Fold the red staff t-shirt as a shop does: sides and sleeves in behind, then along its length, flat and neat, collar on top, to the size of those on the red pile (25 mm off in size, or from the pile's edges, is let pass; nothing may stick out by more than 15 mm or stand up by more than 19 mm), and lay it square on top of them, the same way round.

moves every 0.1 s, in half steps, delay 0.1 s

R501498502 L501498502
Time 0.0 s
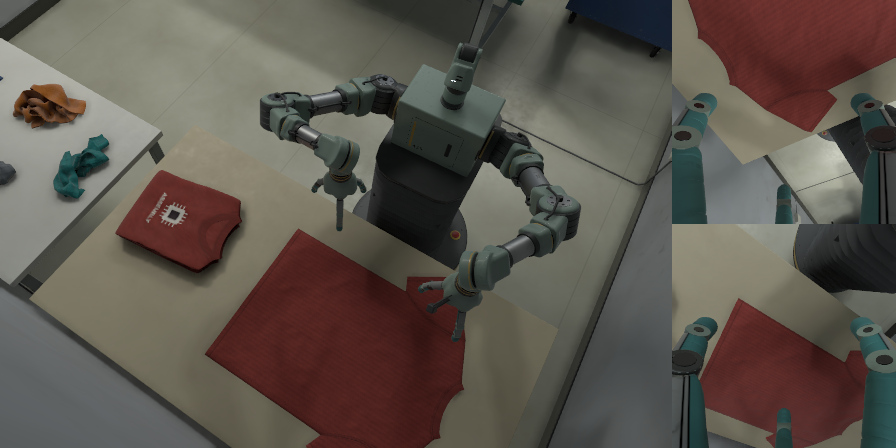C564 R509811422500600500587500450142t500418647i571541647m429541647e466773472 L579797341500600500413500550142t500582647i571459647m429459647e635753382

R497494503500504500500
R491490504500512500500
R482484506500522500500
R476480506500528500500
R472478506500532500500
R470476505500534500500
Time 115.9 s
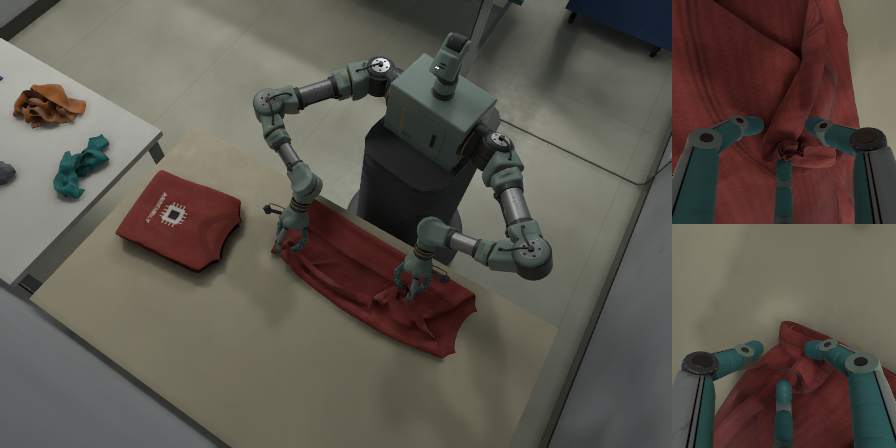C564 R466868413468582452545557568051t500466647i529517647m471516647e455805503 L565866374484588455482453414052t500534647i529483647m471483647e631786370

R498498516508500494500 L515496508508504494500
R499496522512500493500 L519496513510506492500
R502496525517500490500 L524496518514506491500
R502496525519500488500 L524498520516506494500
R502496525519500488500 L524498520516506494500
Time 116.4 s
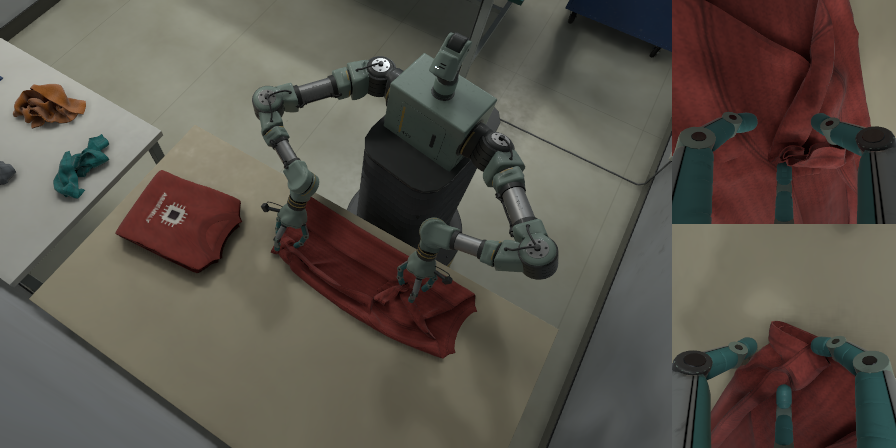C564 R466868416472586458548551572064t500460647i535520647m465520647e455803505 L568866375486591462477459412064t500540647i535480647m465480647e635786370

R502496527517500488500 L524498520514506491500
R502496527517500488500 L524496520514506491500
R502498527517502488500 L524496520514506491500e516492504
R502496527517500488500 L524496520514506493500
R504494526517500488500 L524494520514506491500
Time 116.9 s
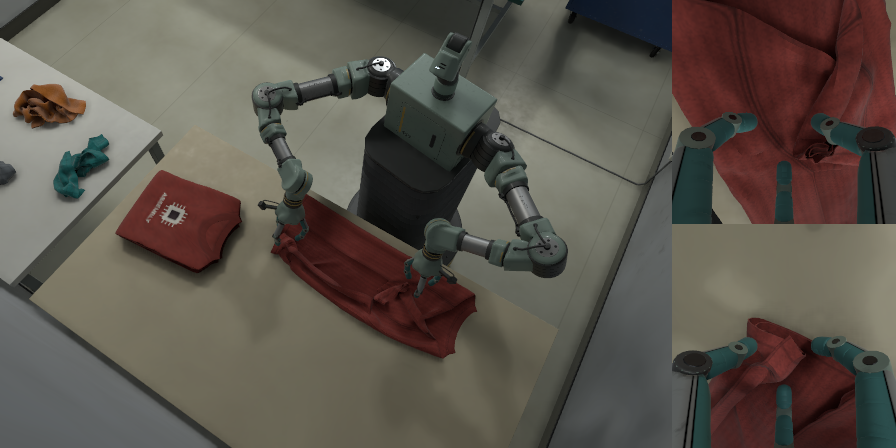C564 R466868422481594471552535578064t500460647i535520647m465520647e455800505 L574866380490596473470472409064t500540647i535480647m465480647e641785371

R499478520517500488500 L519478515516508492500
R499460514519500488500 L515458508516510492500
R496444507519500490500 L512444503516512494500
R496440507517500490500 L510440502516512494500
R494440507517500488500 L510442502516510494500
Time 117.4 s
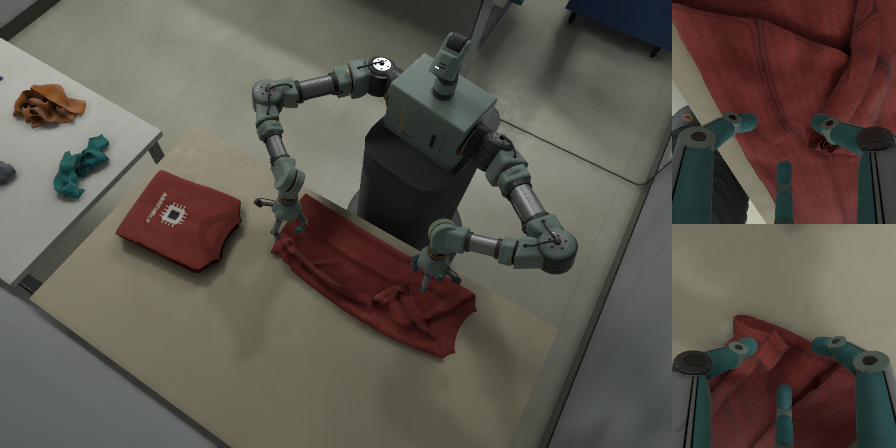C564 R467863426490598484554519582064t500460647i535520647m465520647e456795503 L578861383495599485463485408064t500540647i535480647m465480647e646782373

R494442507517500488500 L509442504516510494500
R494442507517500488500 L509442504514510493500
R496444507517500490500 L507444504514512493500
R497460505512500493500 L505460503
R499480504 L503478503505504497500
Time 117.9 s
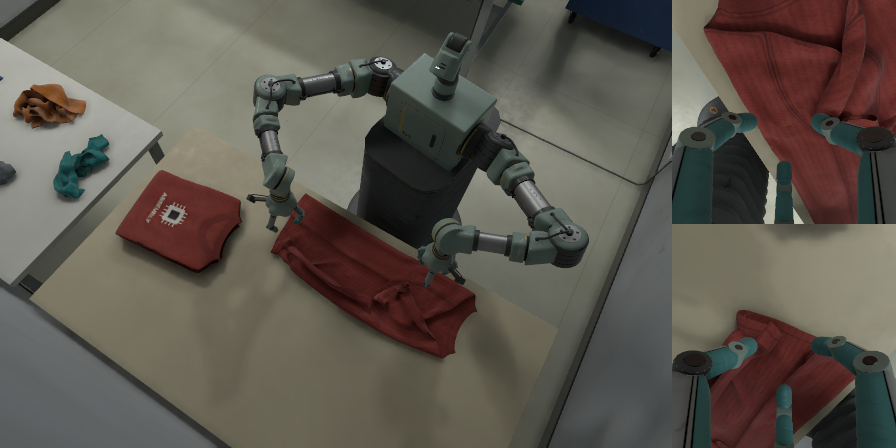C564 R466850427498600497555503583065t500460647i535520647m465520647e458786499 L580848383499600497455497411064t500540647i535480647m465480647e649777375

hold
hold
L499498504500500500500
R502498499t500496500i503502500m497502500 L498498501t500495500i495502500m504502500e490492500
R511498480498500501500t500488500i510506500m489506500 L487500487t500487500i489506500m511506500
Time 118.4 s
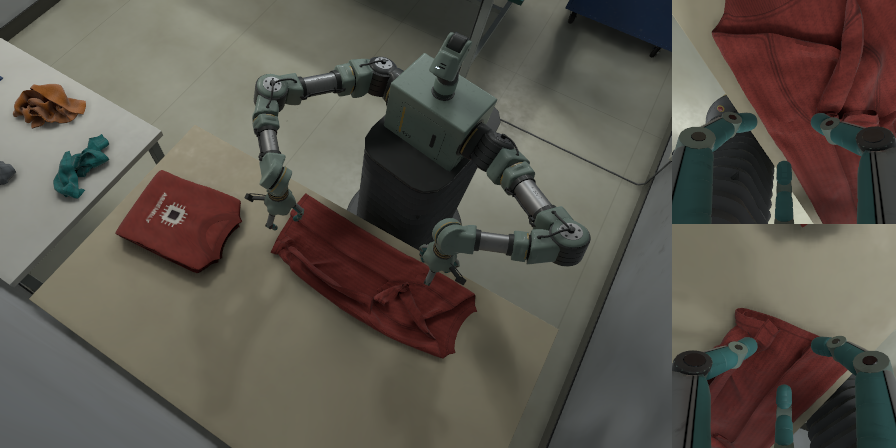C564 R465848428500600500555500583066t500459647i536520647m465520647e459784498 L580846383500600500453500412063t500539647i534480647m465480647e649776376

R518498459496502501500t500480500i517510500m483510500 L472500471500498500500t500487500i489506500
R525498438495502503500t500481500i516510500m483510500 L461502458500496500500t500487500i489507500m511506500
R530500429495502503500 L454504452t500487500i488507500m511506500
R532500426495502505500i505503499 L453506449500496500500t500487500i488507500m511506500
R535500424493502504500 L453510449500496500500t500494499i489506499m511506499
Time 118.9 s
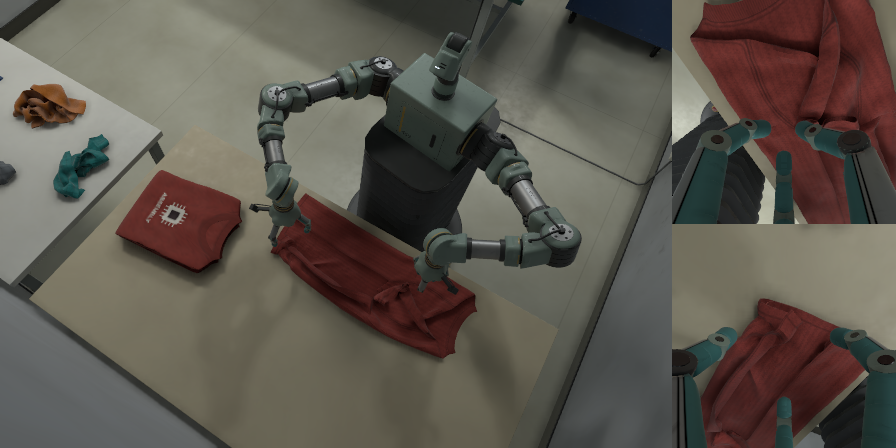C564 R470848416499600498556503583108t500438647i553531647m446531647e463785490 L573847375500600500455500411027t500520647i519489647m480488647e643775374

R535500424492502506500 L454514452500494500500t500494499i494503499m505503499
R535502422492502506500 L457518455i496502500m505503500
R535504424492502506500 L460520460498494501500t500495498i494503497m505503497
R536506428491502504500 L464524462t500499500i499501500m502501500
R535506432491502504500 L469526468498494501500t500496499i494503497m505503498
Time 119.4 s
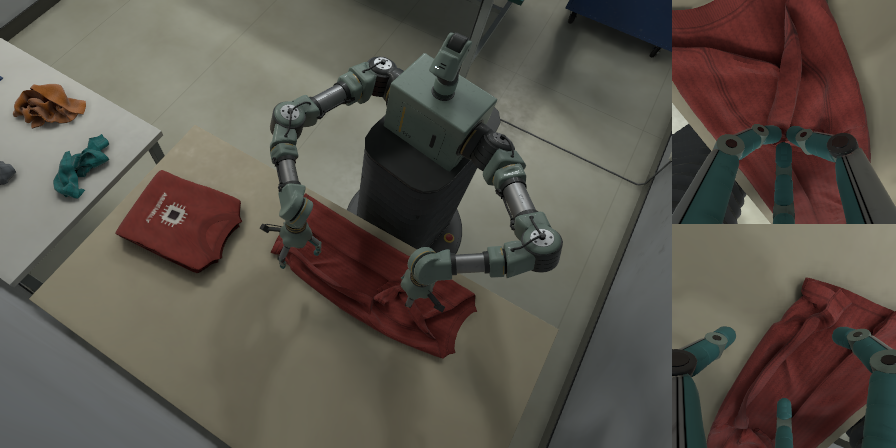C564 R477849398494600493557509582110t500437647i554532646m445532647e472786475 L563851365500600501458501409006t500512645i509495646m490494645e633776372

R536508437491502504500 L474530473t500492497i490506494m510506495
R535510443492502506500 L482532481500496500500t500499500i499501500m501501500
R535512449492502506500 L487534487t500503502i504498502m497498502
R532512454492502506500 L490542489500498500500
R530514460493502504500 L492548492t500502501i503498501
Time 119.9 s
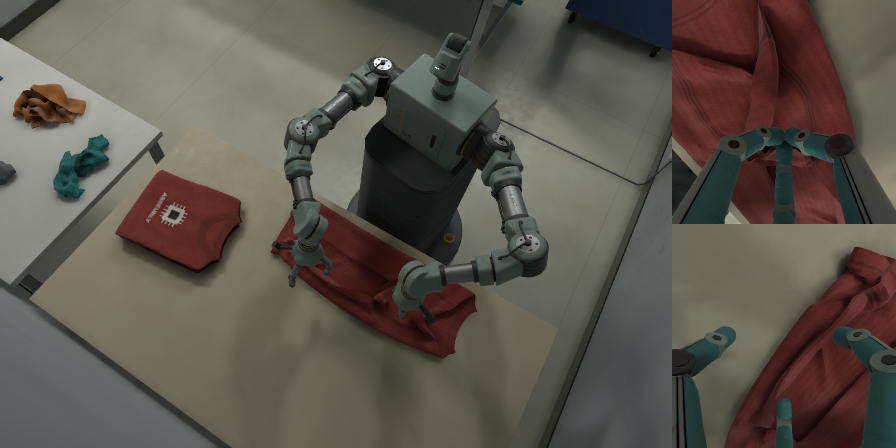C564 R485852384490599487558516580110t500437647i554532646m445532647e483789463 L558859359500600501461501408004t500511646i508496646m491495646e626781370

R529516466493502504500 L495552495
R527522472493502502500 L498548501
R525534475495502503500 L500532508
R521548480 L505514514t500504500i504498500m496498500e496506499
R520558486 L506500518t500506500i505497500m495497500
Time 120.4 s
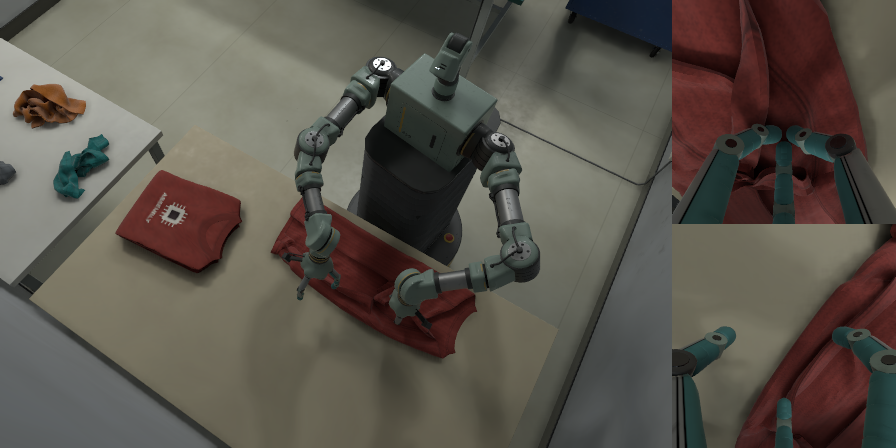C564 R492859376487598483559521578110t500437647i554532646m445532647e491795456 L558870358500600501461501408008t500513647i511494646m489494646e624787369

R516558492 L507496520t500504500i503498500m497498500
R514540501 L507496520t500508500i507496501m492496501
R510520511 L507498520t500504500i504498501m496498501
R508502516 L508498518t500511500i510494500m490494500
R508498518 L507496520t500502500i503498500m497498500
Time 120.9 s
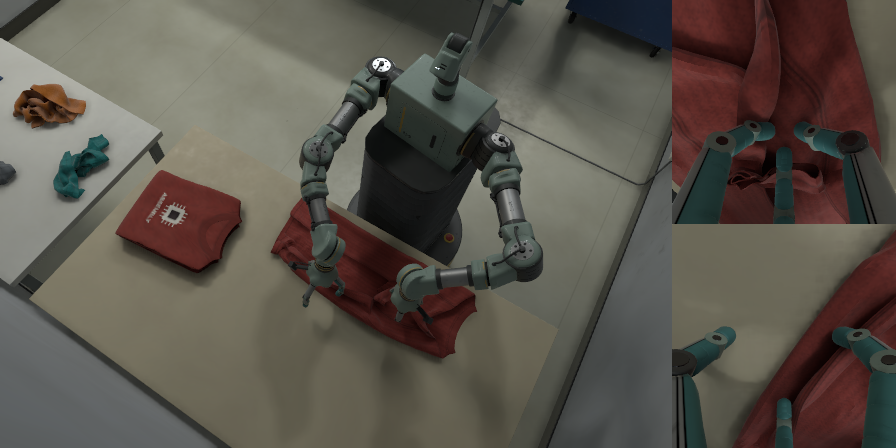C564 R494867375487598483559521578110t500437647i554532646m445532647e493800455 L559870362500600500461500408025t500521647i518490647m482490647e625786369

R510496517 L507496520t500509500i509495500m491495500
R512498517 L507496520t500502500i503498500m497498500
R510498517 L508498518t500511500i510494500m491494500
R510498519 L508498518t500502500i503498500m498498500
R508498518 L508498518t500509500i508495500m491495500
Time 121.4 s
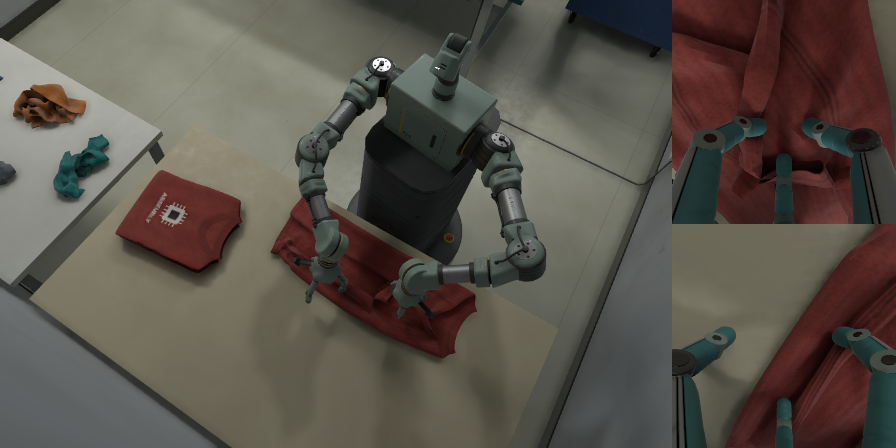C564 R497867378487598483559521578110t500437647i554532646m445532647e490800457 L561870366500600500461500408047t500532647i527484647m473484647e627786369

R510498519 L507498520t500502500i502499500m497499500
R508500516 L507496520t500510500i509495500m491495500
R510500517 L507496520t500502500i502499500m498499500
R510500517 L507496520t500510500i509495500m491495500
R510498517 L505498520t500502500i503498500m497499500
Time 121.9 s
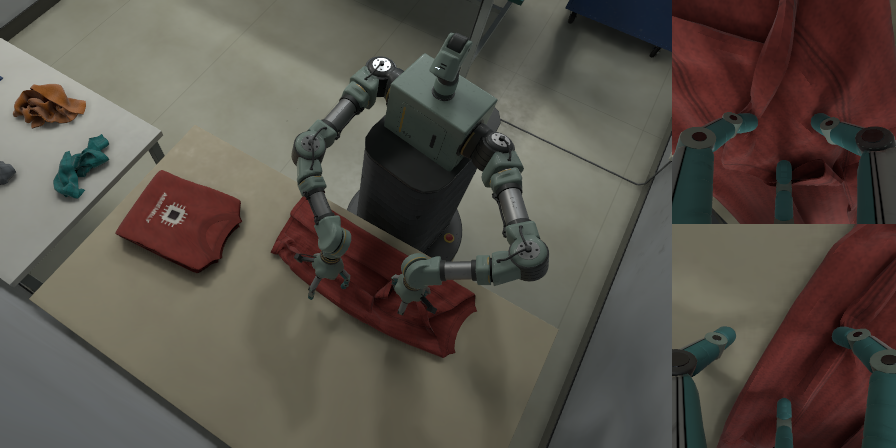C564 R498868381487598483559521578110t500437647i554532646m445532647e487799459 L562869369500600500461500408063t500540647i534480647m466480647e629786369

R510498517 L505498520t500510500i509494500m491495500
R510498519 L508498518t500502500i503498500m497498500
R508498518 L508498518t500510499i509495499m491495499
R508498516 L507498520t500503499i503498499m497498499
R510498517 L507498520t500510500i510495500m491494500
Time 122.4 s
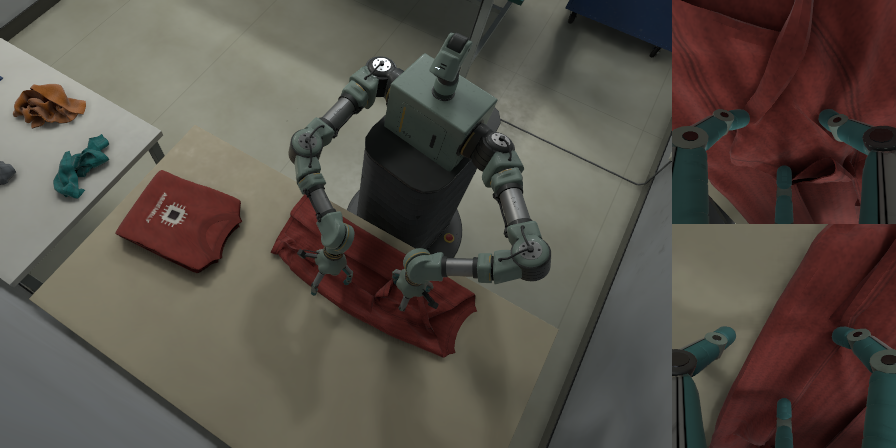C564 R501868385487598483559521578110t500437647i554532646m445532647e485799461 L564870373500600500461500408087t500552647i544474647m455475647e630786369

R510500517 L507498520t500503500i503498500m497498500
R510498517 L509496521t500510500i510495500m490494500
R510498517 L509496523t500517500i514492500m486492500
R510498517 L511494523t500518500i518489500m482490500
R508500516 L510496525
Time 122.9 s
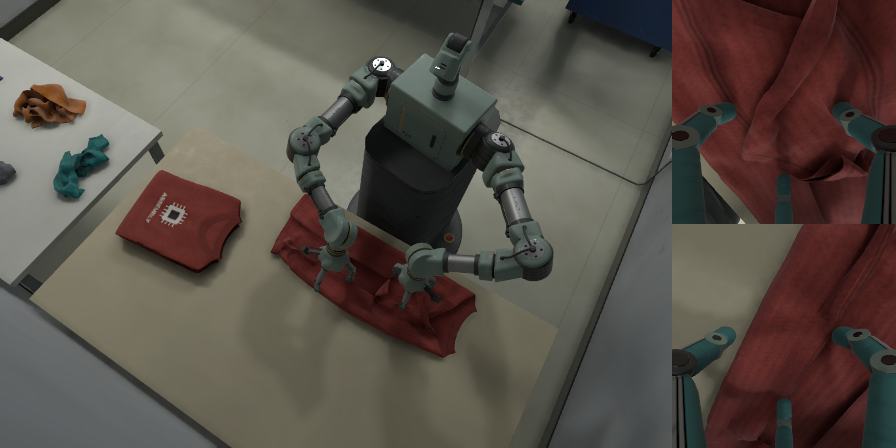C564 R503868388487598483559521578110t500437647i554532646m445532647e483798462 L566870377500600500461500408117t500568647i558467647m443467647e631786370

R508500516 L510496525t500508499
R508496518 L510496525
R502484519 L511496523
R493468519 L511492523t500500501
R487458519 L508474516t500499501e505482503
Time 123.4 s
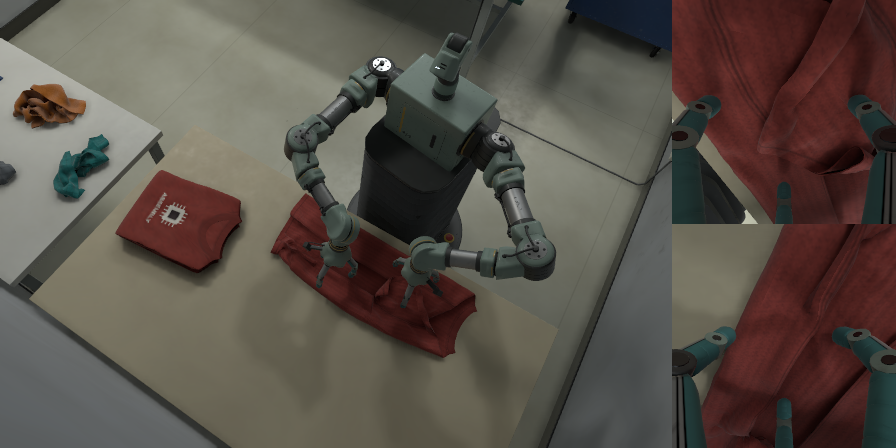C564 R504867391487598483559521578110t500437647i554532646m445532647e481797464 L568869382500600500461500408140t500579646i567461647m433461647e633786370

R485454519 L504454509t500499500
R487456519 L501438504
R485454519 L499434504
R487456519 L500434502
R486456517 L500438502
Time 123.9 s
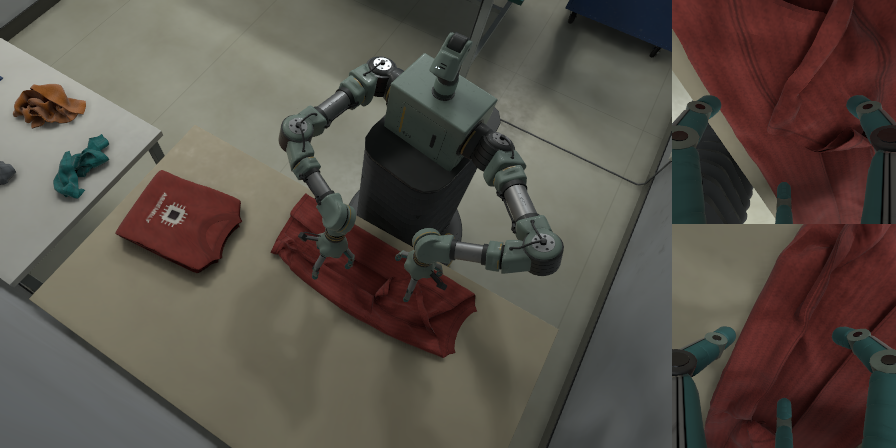C564 R501858395487598483559521578110t500437647i554532646m445532647e478791467 L569859383500600500461500408139t500578646i567461647m433461647e635781371

R490470514 L500456502
hold
hold
R500498502
hold
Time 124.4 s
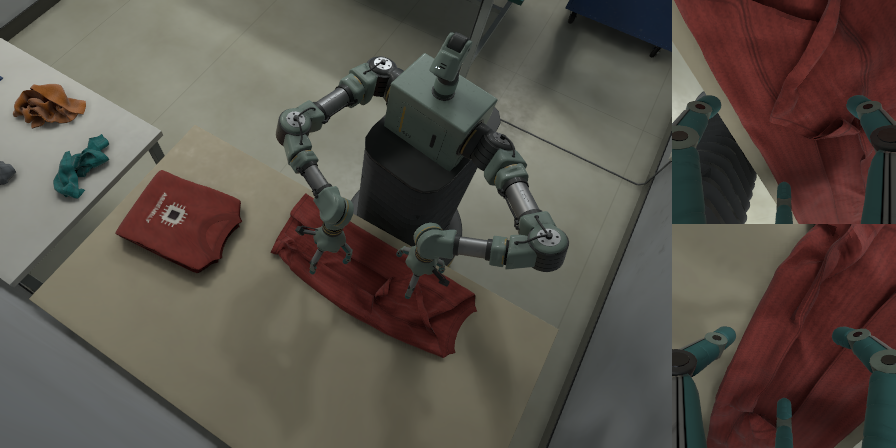C564 R499854396487598483559521578110t500437647i554532646m445532647e477788470 L569852383500600501461501408139t500578646i567461647m433461647e636777372

hold
hold
R498496516502502499500t500510499i492495500m506496499 L490498491498498500500t500491500i493504500m507504500
R495496528503506495500t500513499i489494500m510494499 L479500476t500488500i490506500m510506500
R493494537506508493500i489494500m510494500 L467502465t500489500i490506500m510505500
R493496539506510493500t500506500i489494500m511494500 L464506460500496500500t500493500i491506500m509505500
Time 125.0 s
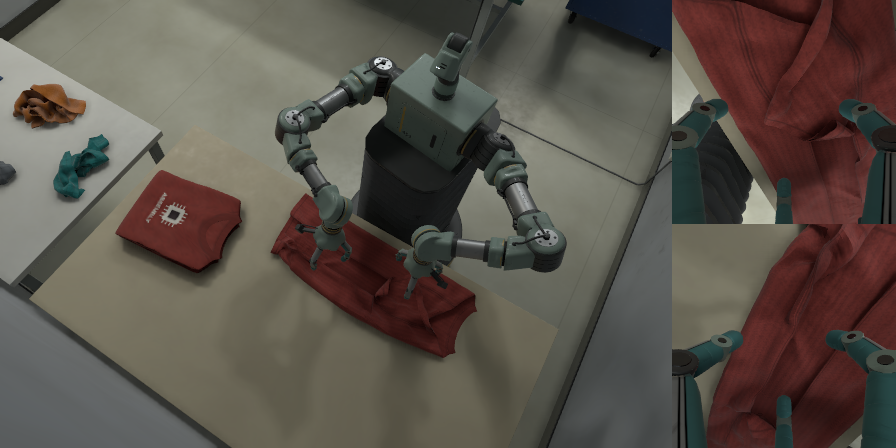C564 R499853399489598485561519577092t500447646i547527646m452528646e476787471 L567853381500600500462500407121t500568647i560465647m441466647e635777372

R494496540505508495500i489494500m511494500 L464510462t500495500i490506500m509505500
R494496542505510495500t500503500i490494500m511494500 L468514461500496500500t500496500i490506500m509506500
R494494540506508493500t500507500i490494500m510494500 L471518466498496501500t500495500i490506500m509506500
R494494540508510494500t500512500i496497500m509495500 L475522469498496501500t500493500i490506500m510506500
R493494539508508494500t500512500i496497500m504498500 L479526476498496501500t500492500i490506500m510505500
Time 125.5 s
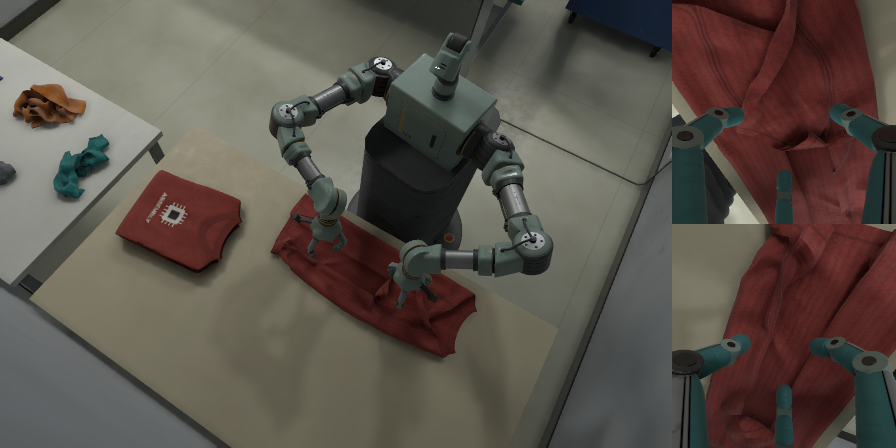C564 R498853407492599490567513573065t500455646i532519647m467519646e471787476 L559856372500600500465500406094t500560647i546474647m454474647e628779371

R494496540508510494500t500504500i499499500m501499500 L486530482t500491500i490506500m510505500
R494496540506508493500t500505499i488493498m509494498 L491534487t500491500i489506500m510506500
R494496540506510493500t500503500i498499500m501499500 L494540492t500492500i489506500m511506500
R493494539505508495500t500506499i493496498m507496498 L497544495t500489500i489506500m511506500e483522496
R493494539505510495500t500514496i486492494m515492494 L496542499t500488500i489506500m511506500
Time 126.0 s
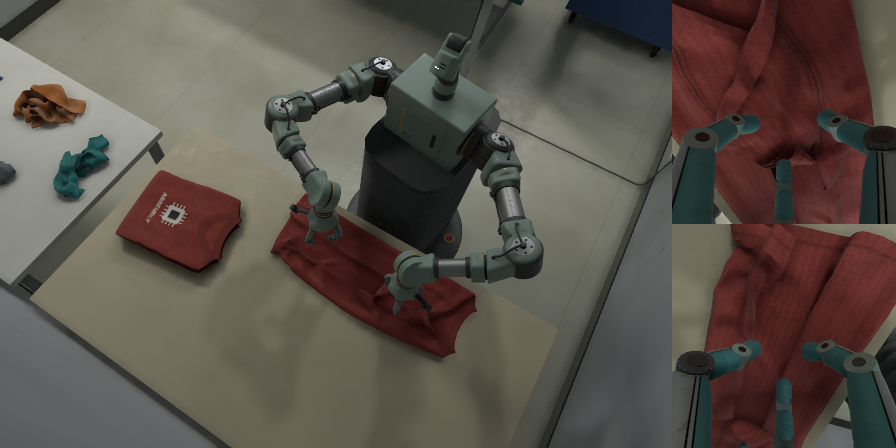C564 R496853416497600495572506569047t500465646i526515646m474515646e468787481 L556864368500600500466500406062t500546647i530483647m469482647e624783370

R494494540506508493500t500501501i503502501m498502501 L489528510t500488500i489506500m511507500
R495496538506508493500 L480512522t500488500i490506500m511507500
R495498528505506495500 L474500529t500488500i495503500m506503500
L472496530t500488500i496502499m505503499
Rt500499500m498501500 L472498530t500493500
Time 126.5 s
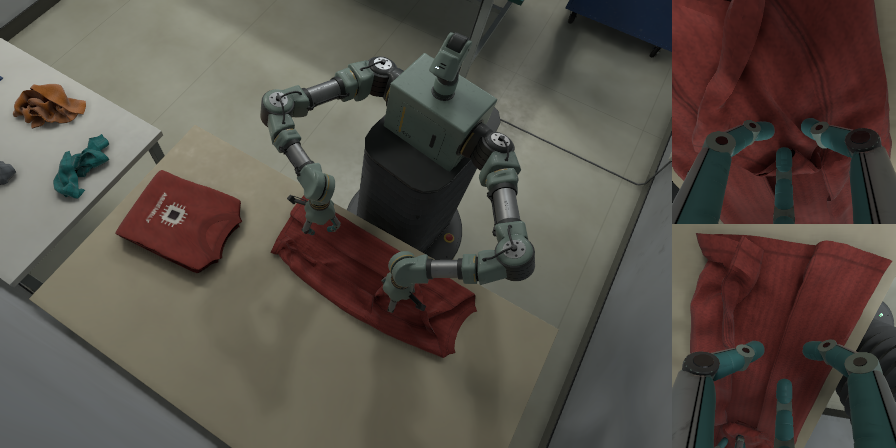C564 R495852423500600499576500565048t500468647i527516647m473516646e464787486 L553869370500600499466500406029t500527647i517490647m482490647e620786369

L474498531t500491496i485509493m515509493
L474498531t500484492i474515485m526515485
L474498531t500482491i474515483m526515483
L472498530t500490495i484508490m515508490
L472498530t500498499i489503495m511503495
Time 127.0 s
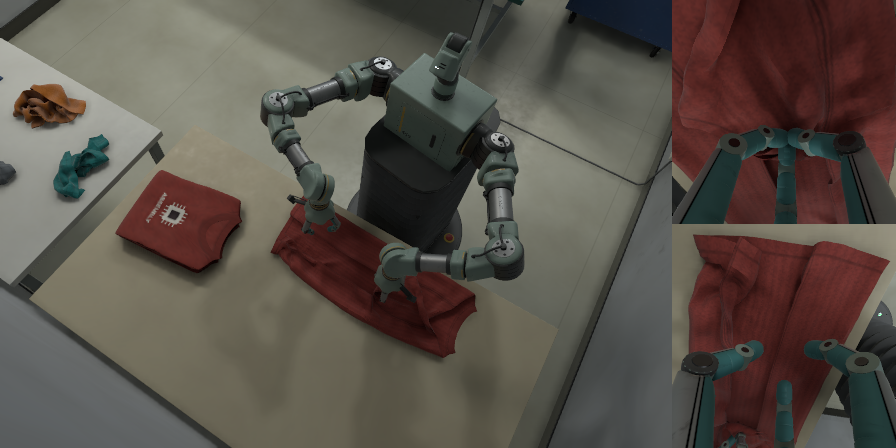C564 R495852423501600500576500565050t500467647i528516647m472517646e464787486 L547870377500600499466500406000t500511641i505500641m495501641e613786370

L474498529t500501501i493501498m507500498
L474498529t500503502i496499500m504499500
L474498531t500504502i498498500m502498500
L474498531t500504502i499498501m501497501
L474498531t500503503i509492503m491492503
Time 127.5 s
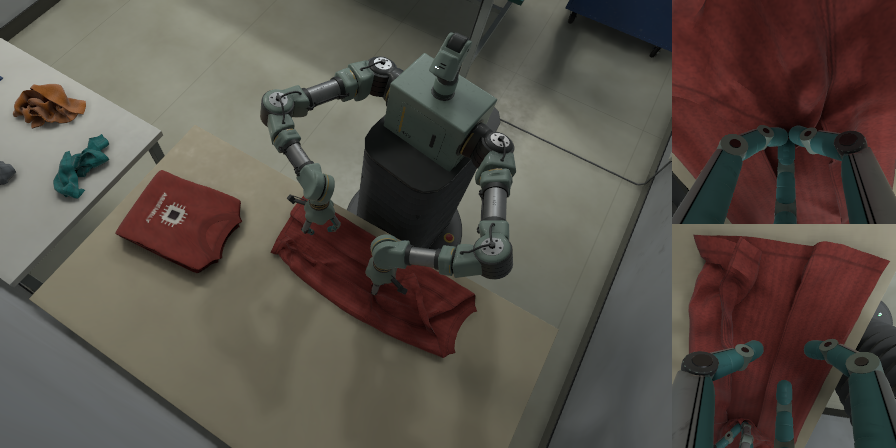C564 R495852423500600500576500565050t500467647i528516647m472517646e464787486 L541870383500600499466499406003t500516644i506499644m494499643e607786371

L475494527
L485486519i508494502
L493486511
hold
hold
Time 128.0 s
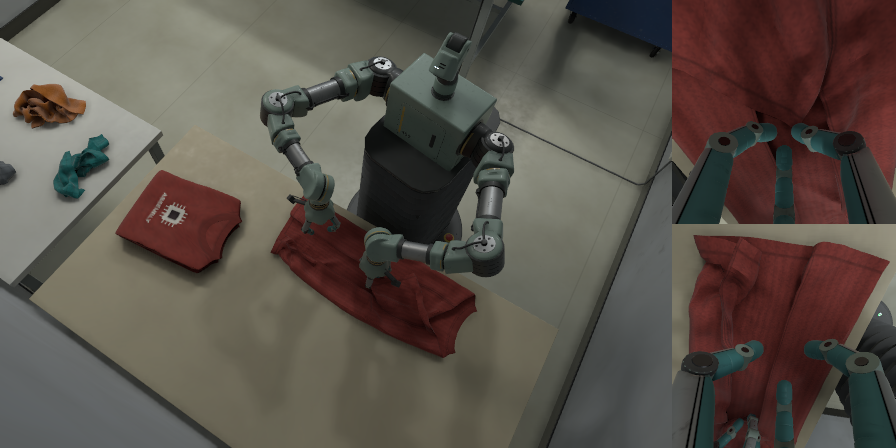C564 R495852423501600500576500565050t500467647i528516647m472517646e464787486 L537868387500600499466499406019t500518646i515491647m485492646e602786372

L507474498t500502500i502499500m498499500
L514452493t500510500i509495500m491494500
L523442489500500500500t500518500i516491500m484490500
L532454485501500496500t500522500i520489500m480488500
L543474477501502494500
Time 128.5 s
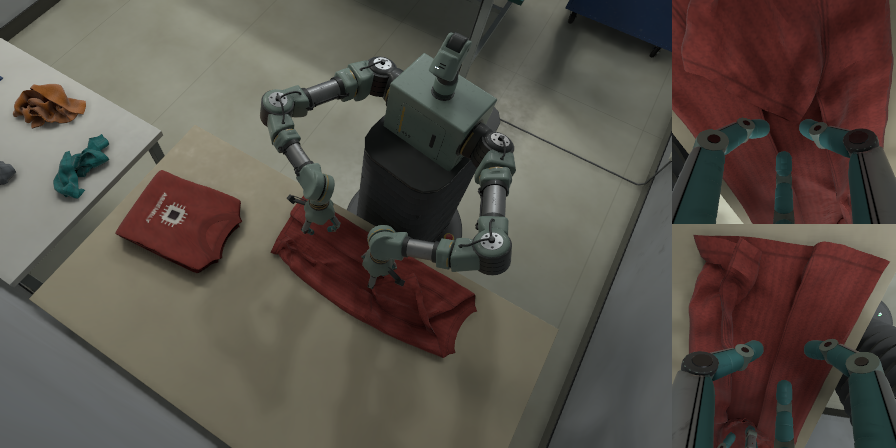C564 R495852423501600500576500565050t500467647i528516647m472517646e464787486 L540861385500600500466500406051t500535647i529483647m471483647e606781372

L555486468502504490500
L567492461503506488500i503498500
L579494453501506488500
L586494451501504488500
L589494447501504488500
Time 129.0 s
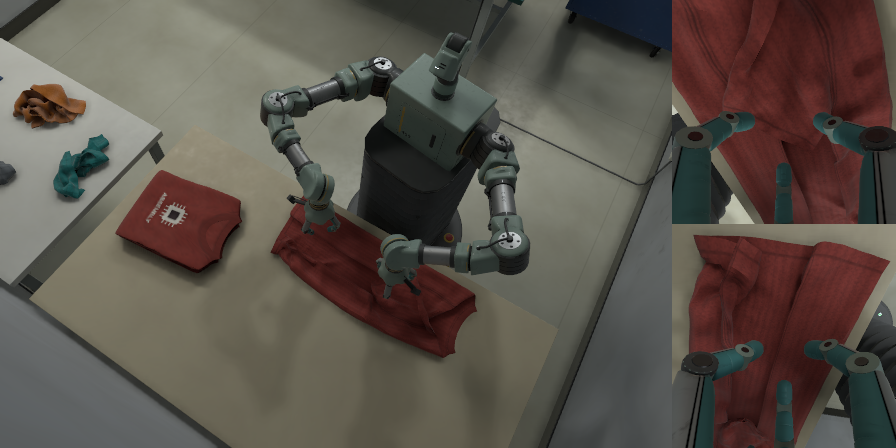C564 R495852423501600500576500565050t500467647i528516647m472517646e464787486 L553859377507600501463504407069t500543647i537479647m463478646e615779371

L584494450501504486500
L577496453501506486500
L565498462501506488500
L552498472501506488500
L535508482
